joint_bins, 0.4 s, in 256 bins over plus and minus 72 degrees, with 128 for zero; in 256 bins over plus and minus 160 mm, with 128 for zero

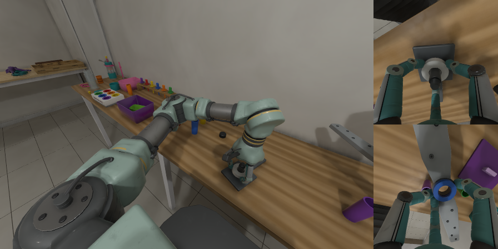R joints 110 37 -91 86 -126 126 -77, 553 -237 1021, 9 -7 -99, -14 -99 5, 27, tips 0 -11 143, 43 23 147, -5 0 141. L joints 86 26 -76 114 -135 129 137, 430 84 896, 0 0 -100, -11 99 0, 49, tips 0 30 146, 28 -17 146, -30 -18 146. Torso joints 263. Base. Camera 93 55 1313, 61 51 -60, 64 -77 0

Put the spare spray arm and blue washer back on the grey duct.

128 128 128 128 128 128 128 22 128 128 128 128 128 128 128 128 128 128 128 128 128 128 128 128 106 128 136 129 136 123 129 120 123 129 128 128 128 128
